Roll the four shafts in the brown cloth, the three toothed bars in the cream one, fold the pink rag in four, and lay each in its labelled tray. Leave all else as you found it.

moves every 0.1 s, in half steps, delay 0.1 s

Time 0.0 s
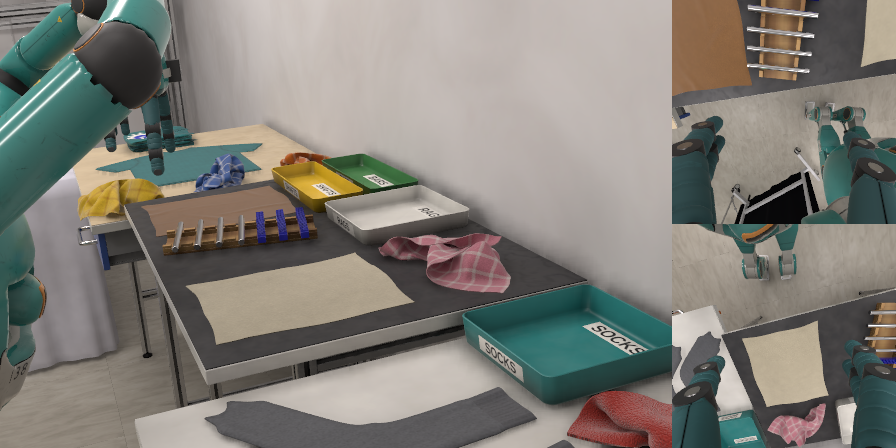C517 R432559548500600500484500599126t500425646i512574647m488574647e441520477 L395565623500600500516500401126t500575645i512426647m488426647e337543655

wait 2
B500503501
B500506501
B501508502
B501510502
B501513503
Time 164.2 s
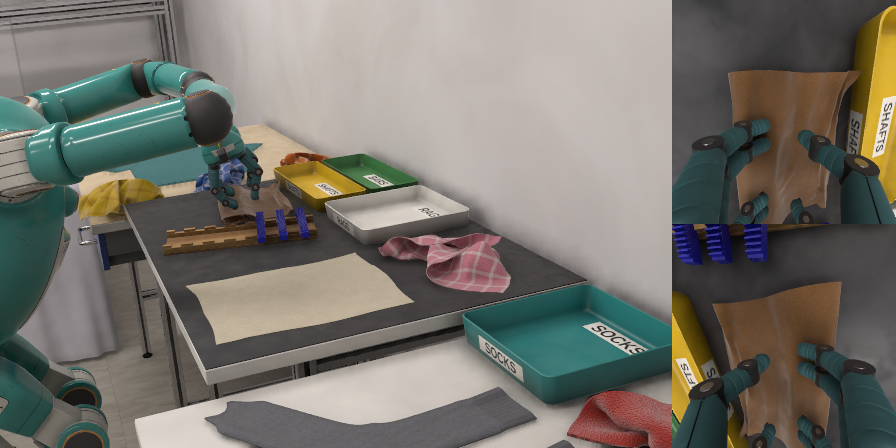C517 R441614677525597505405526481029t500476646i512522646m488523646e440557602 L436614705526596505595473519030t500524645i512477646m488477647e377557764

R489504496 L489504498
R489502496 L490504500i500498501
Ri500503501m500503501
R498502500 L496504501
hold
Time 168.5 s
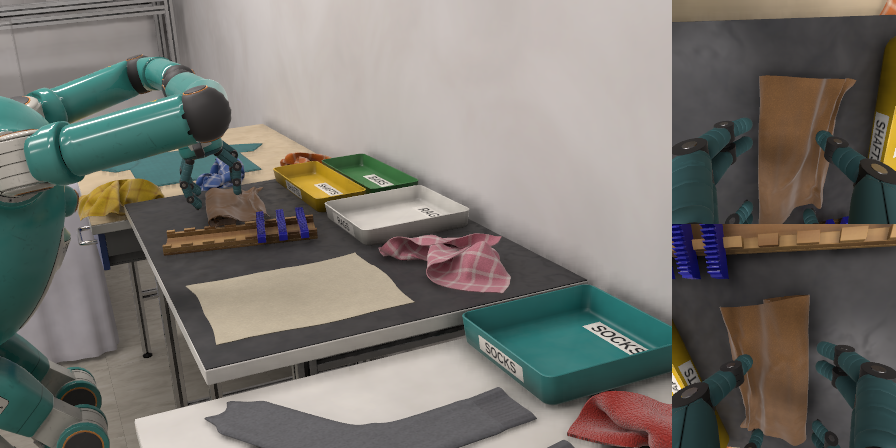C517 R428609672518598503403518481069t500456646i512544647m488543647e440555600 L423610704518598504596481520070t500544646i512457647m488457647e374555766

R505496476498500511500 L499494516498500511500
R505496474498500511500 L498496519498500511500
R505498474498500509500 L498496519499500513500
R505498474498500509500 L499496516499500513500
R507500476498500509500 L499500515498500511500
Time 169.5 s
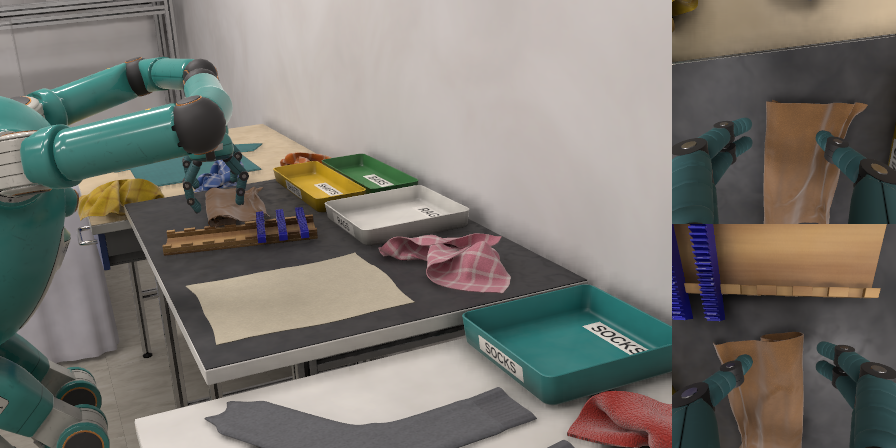C517 R431610661500600500402500481070t500456646i512544647m488543647e439557588 L421611712500600500598500519070t500544646i512457647m488457647e373556768

R501508496 L498508502500500502500
R500502498500500502500 L500502500500500502500
L500500500
R500500500
hold
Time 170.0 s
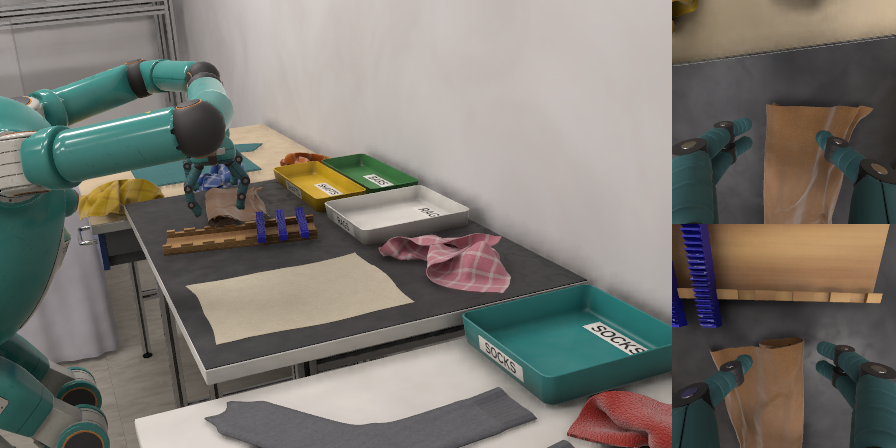C517 R431612660499600500402499481070t500456646i512544647m488543647e439559586 L421612712498600500598502520070t500544646i512457647m488457647e373557768

R500504502 L500502502
R500508502 L502508502
R500510502 L502512502
R500510502 L502512500
R498512502 L500512502
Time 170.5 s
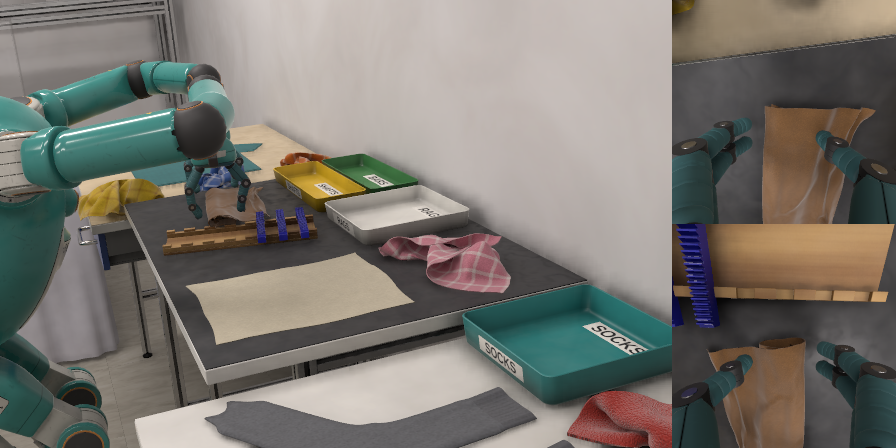C517 R431613660499600500402499481070t500456646i512544647m488543647e439559587 L421614713498600500598502520070t500544646i512457647m488457647e373558768

R498512502 L500512502
R500512502498500500500 L500512502
R500512500 L502510500498500498500
R500510500 L502510500
R500508502 L502508502
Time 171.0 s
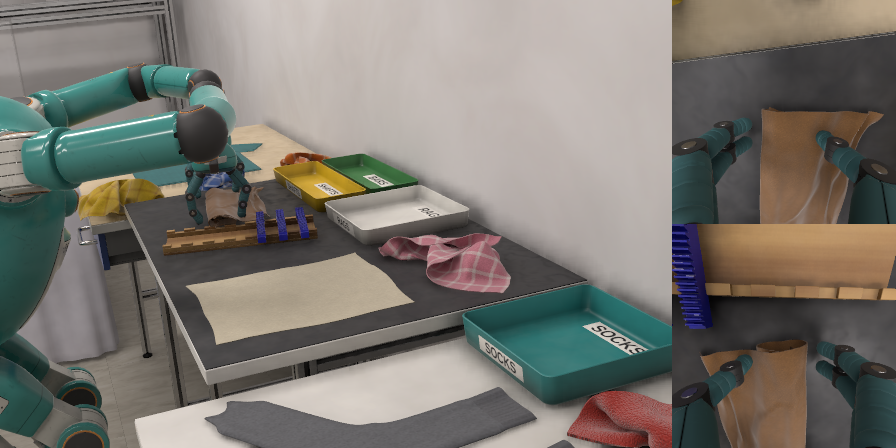C517 R431616660498600499402498481070t500456646i512544647m488543647e439561588 L422617713499600499598502520070t500544646i512457647m488457647e373560769

hold
hold
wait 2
R500502500 L500502500
R500504500 L500506500
R500506500
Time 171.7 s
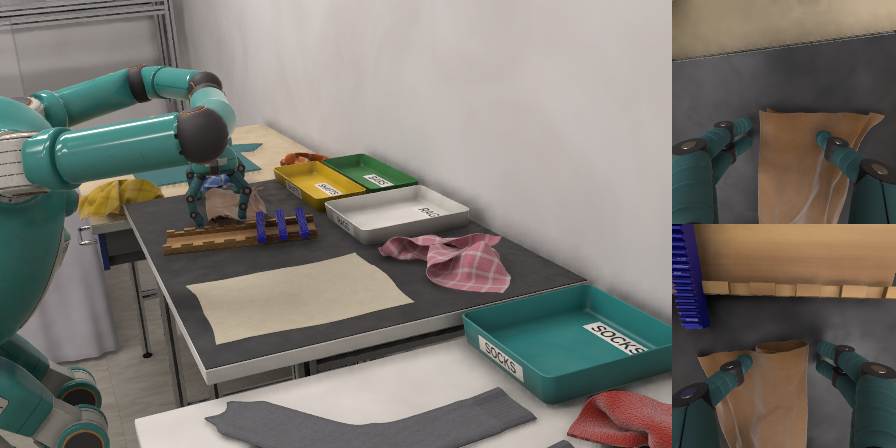C517 R431617661498600499402498481070t500456646i512544647m488543647e440562588 L422618713499600499598501520070t500544646i512457647m488457647e373561769

R500506500 L500506500
hold
R500506498 L498506500
Rt500499500
R500504500 L500506500
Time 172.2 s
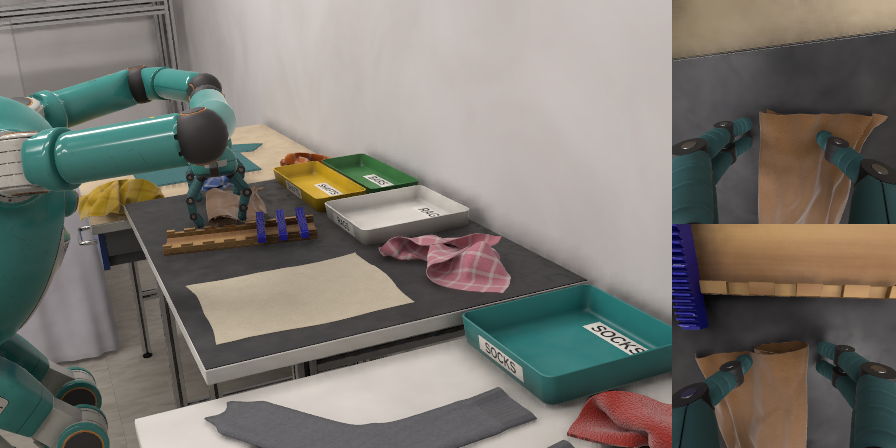C517 R431618661499600499402499481070t500456645i512544647m488543647e440562588 L422619713499600499598501520070t500544645i512457647m488457647e373561769

R500504500i500499500
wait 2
Rt500505500i500495500m500495500 Lt500495500i500505500m500505500
hold
Rt500505500i500495500m500495500 L500504500t500495500i500505500
Rt500505500i500495500m500495500 Lt500495500i500505500m500505500
Rt500505500i500495500m500495500 Lt500495500i500505500m500505500
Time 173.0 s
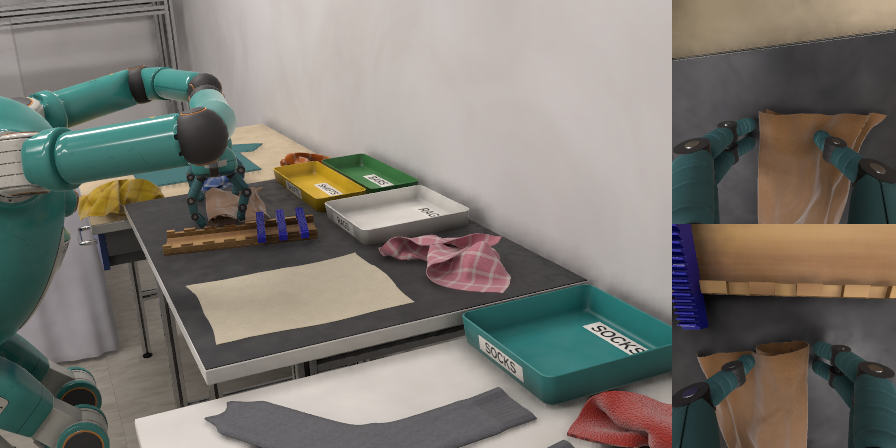C517 R431618661499600499402499481062t500459645i512539647m488539647e440562588 L422619713499600499598501520063t500541645i512462647m488461647e373561769

Rt500505500i500495500m500495500 Lt500495500i500505500m500505500
Rt500505500i500495500m500495500 Lt500495500i500505500m500505500
Rt500505500i500495500m500495500 Lt500495500i500505500m500505500
Rt500505500i500495500m500495500 Lt500495500i500505500m500505500
Rt500505500i500494500m500494500 Lt500495500i500505500m500505500
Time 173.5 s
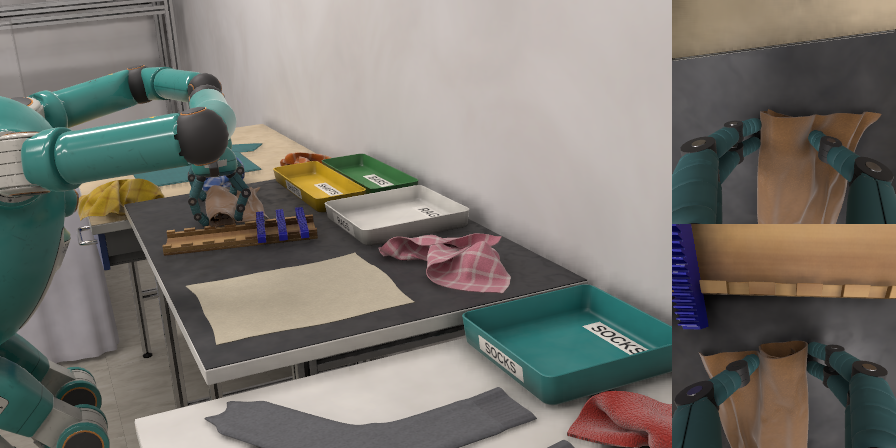C517 R431618661499600499402499481050t500465645i512533647m488532647e440562588 L422619713499600499598501520050t500535645i512468647m488467647e373561769

Ri500494500m500494500 Lt500495500i500505500m500505500
Rt500505501i500494500m500494500 Lt500495500i500505500m500505500
Ri500494500m500494500 Lt500495500i500505500m500505500
Rt500505500i500494500m500494500 Lt500495500i500505500m500505500
Rt500506500i500494500m500494500 Lt500496500i500505500m500505500
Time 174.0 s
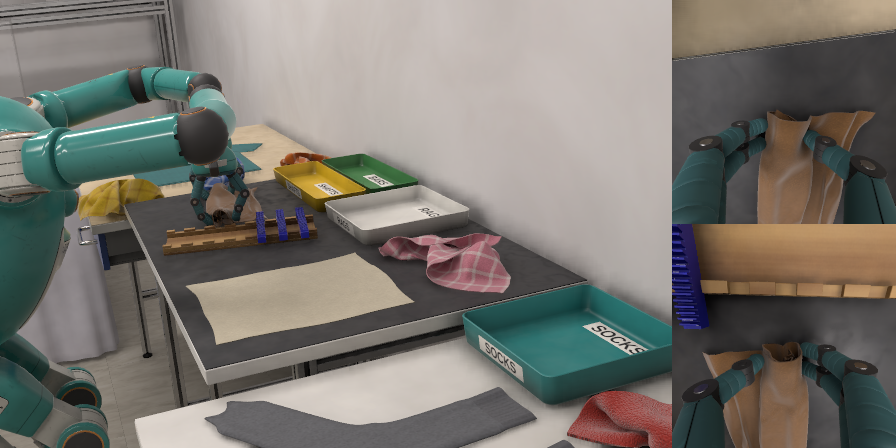C517 R431618661499600499402499481036t500470646i512524647m488523647e440562588 L422619713499600499598501520038t500529645i512475647m488474647e373561769

Rt500506500i500494500m500494500 Lt500496500i500505500m500505500
Rt500505500i500494500m500494500 Lt500496500i500505500m500505500
Rt500505500i500494500m500494500 Lt500496500i500505500m500505500
R500504498t500505500i500494500m500494500 Lt500496500i500505500m500505500
Rt500505500i500494500m500493500 Lt500496500i500505500m500505500
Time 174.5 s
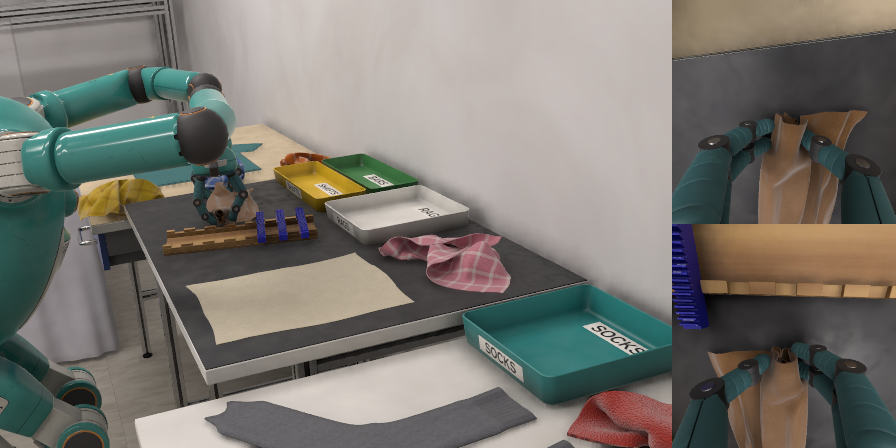C517 R431618661499600499402499481021t500477646i512515647m488516647e440562588 L422619713499600499598501520026t500524645i512483647m488480647e373561769

Rt500505500i500494499m500493499 Lt500496500i500505500m500506500
Rt500505500i500494499m500493499 Lt500496500i500505500m500506500
Rt500505500i500494500m500493499 Lt500496500i500505500m500506500
Rt500505500i500495500m500494500 Lt500496500i500505500m500506499
Rt500505500i500495500m500494500 Lt500495500i500505500m500507499
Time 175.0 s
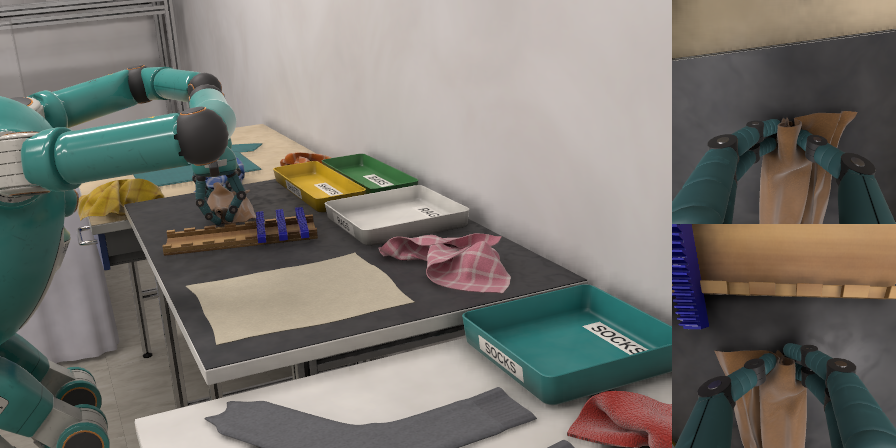C517 R431618661499600499402499481006t500483646i512507647m488508647e440562588 L422619713499600499598501519016t500520645i512490647m488485647e373561769

Rt500505500i500495500m500493499 Lt500495500i500506500m500507499
R500506500t500506500i500495500 Lt500495500i500506500
Rt500506500 Lt500500499i500506500m500506500
R500504498t500506497i500496498m500493497 Lt500501499i500505499m500507499
Rt500515493i500490495m500485493 L498504502m500507499
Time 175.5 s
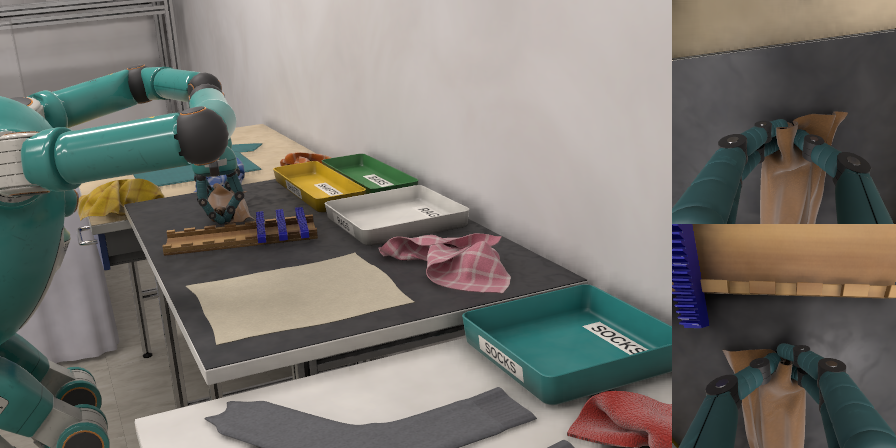C517 R431618661499600500402499480000t500488646i512500647m488505648e440562588 L422619713499600499598501519008t500518646i512497647m488490648e373561769

Rt500523488i500484491m500478489 L500504502m500507499
Rt500523487i500484491m500477488 Lt500501500m500507499
Lm500507499
R502506500i500488493 L502506502t500495498i500504498m500505497
Lt500486495i500510495m500511494
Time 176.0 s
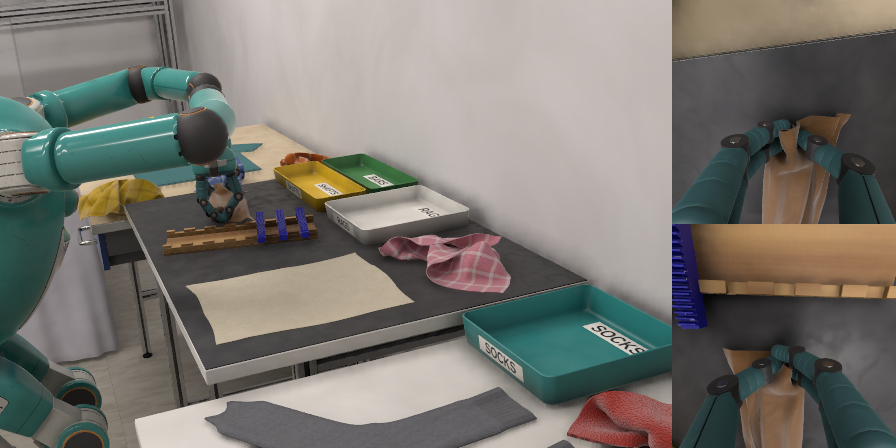C517 R431618661498600499402498480000t500491645i512495644m488505648e440562588 L422619713499600499598501519007t500521645i512499647m488495648e373561769

R502504500 L502504502t500478491i500516492m500516491
Lt500478490i500516491m500517491
L500504502
Li500516491
L500504502
hold
L500506502
R502506500
hold
R502504500
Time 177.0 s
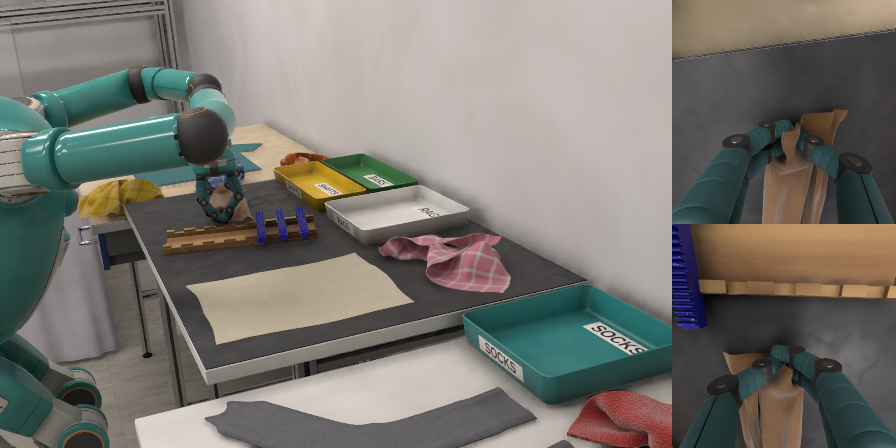C517 R431618661498600499402498480000t500491645i512495644m488505648e440562588 L422619713499600499598501519000t500517644i512501646m488499645e373561769

L500504502
hold
hold
L500506502
hold
hold
L500504502
R502506500
hold
R502504500 L500506502
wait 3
L500504502
hold
hold
L500506502
hold
hold
R502502500 L500502500
R502498500 L500498500
R502494500 L502494500
R500490500 L502490500
R500490500 L500488500
R500490502 L500488500
R500490502 L500490500502500502500
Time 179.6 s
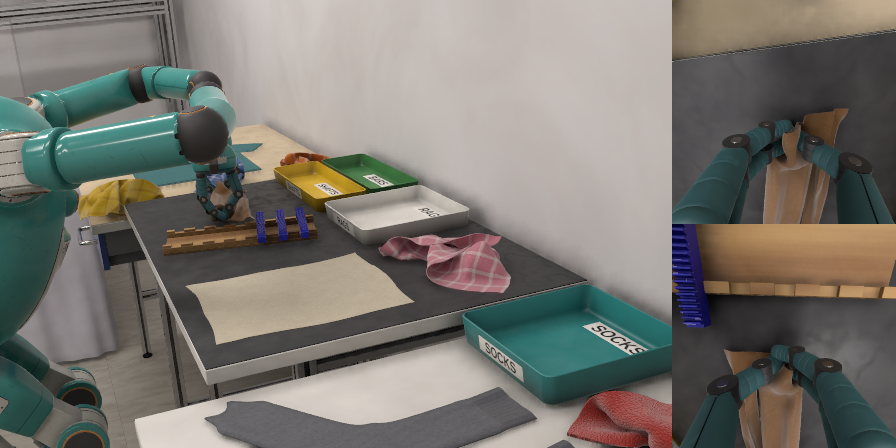C517 R431616661498600499402498481000t500491645i512495644m488505648e440561588 L422617713499600499598502519000t500516644i512501646m488499645e373561769

R498490500 L500490500
R500490500 L500488498
R500490502 L500488498
R500490502 L500488498
R498488500 L500488498
